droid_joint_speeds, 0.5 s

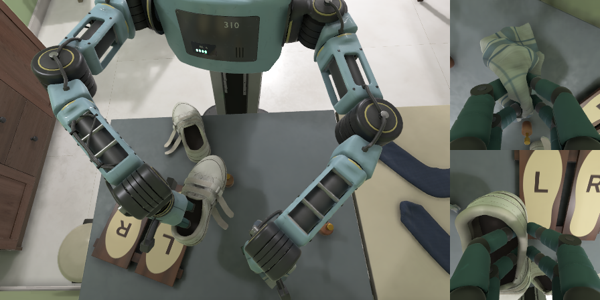R joints 101 11 -97 67 102 -90 150, 541 -27 182, 0 0 -100, -9 -100 0, 2, tips 19 -10 130, 19 8 130, -19 8 130, -19 -6 130. L joints 85 29 -79 66 -97 95 -23, 587 186 131, -1 0 -100, 52 -86 0, 0, tips 18 2 131, 19 -11 133, -19 0 128, -19 12 134. Torso joints 619. Base. Camera 610 142 795, -37 -13 -92, -19 98 -6

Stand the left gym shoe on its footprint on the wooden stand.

[0.00, 0.00, 0.00, 0.00, 0.00, 0.00, 0.00, 1.00, 0.000, 0.000, 0.000, 0.000, 0.000, 0.000, 0.000, 0.000, 0.000, 0.000, 0.000, 0.000, -0.19, -0.03, -0.08, -0.07, -0.09, -0.23, -0.03, 1.00, 0.000, 0.009, 0.008, 0.000, -0.010, 0.014, 0.000, -0.012, 0.014, 0.000, 0.010, 0.016, 0.000, 0.000, 0.000, 0.000]
